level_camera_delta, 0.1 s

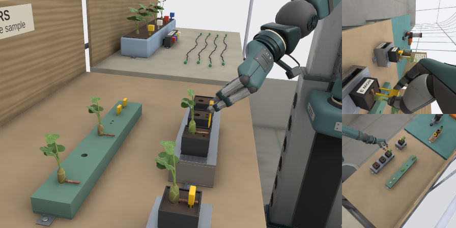R 94 222 545, -70 71 12, -21 -5 -98, 6, tips 16 32 124, 17 61 126, 7 45 62. Base. Camera 1199, 2 41 91, 100 -5 0

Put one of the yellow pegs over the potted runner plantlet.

R490509499497502502494t505529488i504471487m500500500 B500500500
